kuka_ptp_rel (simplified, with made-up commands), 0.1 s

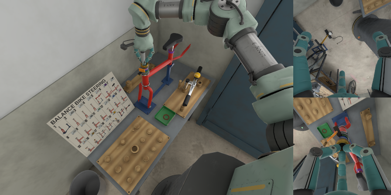R joints 109 44 -119 65 -102 98 -135, 588 -402 392, 0 0 -100, 52 -86 0, 7, tips 0 -13 146, 10 5 145, -9 5 145. L joints 135 58 -106 102 -114 138 -98, 408 349 594, 0 0 -100, 0 -100 0, 142, tips 0 82 147, 71 -41 147, -71 -41 147. Torso joints 480. Base. Camera 246 47 897, 34 -45 -82, -82 -57 -3

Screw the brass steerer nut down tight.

R: PTP_REL {A1 -0.04, A2 -0.02, A3 -0.12, A4 0.03, A5 0.16, A6 -0.21, A7 -4.87}
R: GRIP(14.5)
